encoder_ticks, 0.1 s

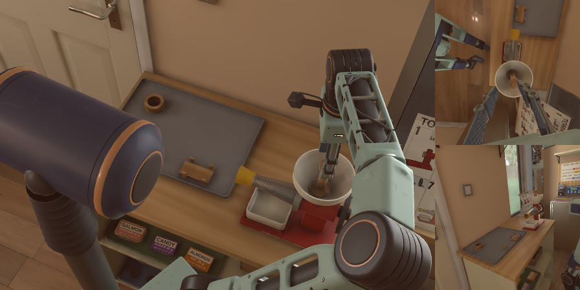R joints 53 39 94 106 -41 79 -85, 441 90 376, 3 -1 -100, 71 71 1, 54. Torso joints 439. Base. Camera -144 -233 1346, 37 43 -83, 75 -66 0
2653,2495,3112,3258,1576,2948,1085,54,439,0,0,2048

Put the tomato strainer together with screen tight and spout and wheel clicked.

2758,2487,3204,3321,1598,2956,1087,54,439,0,0,2048
